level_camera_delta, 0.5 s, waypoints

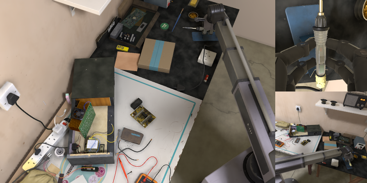R 395 1244 1220, 3 92 40, 7 -40 91, 12, tips 19 -14 146, 18 14 146, -18 13 146, -18 -15 146. Camera 2032, -1 85 53, 100 2 0

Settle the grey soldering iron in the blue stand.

R527496498504492499488t500518492i500476489m500475488r500526487
